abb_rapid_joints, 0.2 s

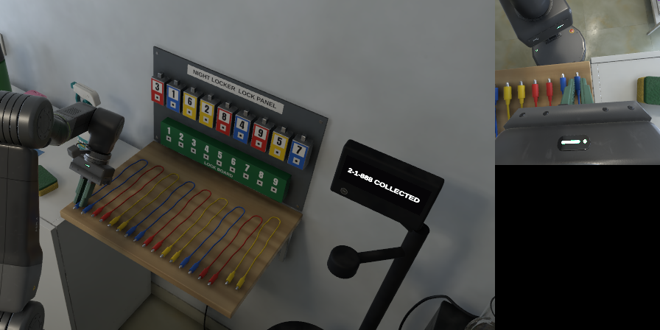R joints -2 36 79 14 95 -157, 463 0 876, -49 22 -84, 41 91 0, 10. Torso joints 320. Base. Camera -433 -445 1858, 76 1 -65, 12 -99 12
MoveAbsJ [-1.5,36.2,79.2,13.8,94.6,-156.7], vmax, fine, tool0;
g_MoveTo 10.2;
Set_torso [320.5];
Set_base [0.0,0.0,0.0];

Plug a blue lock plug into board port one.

MoveAbsJ [-1.3,33.8,76.9,13.0,97.0,-149.5], vmax, fine, tool0;
g_MoveTo 0.0;
